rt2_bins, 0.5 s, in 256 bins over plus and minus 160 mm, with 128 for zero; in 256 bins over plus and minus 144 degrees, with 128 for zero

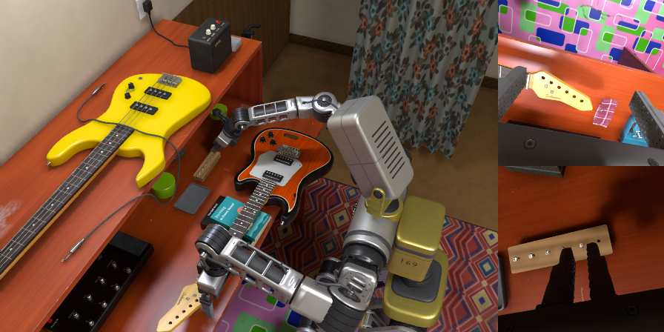R 690 -234 78, 53 3 -85, -3 -100 -6, 14. L 341 416 321, 0 0 -100, 0 100 0, 110. Base. Camera 28 902 1368, 29 -62 -73, -92 -39 -3

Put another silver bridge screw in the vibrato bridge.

0 141 131 121 128 128 128 222 128 128 128 128 128 128 0 128 128 128
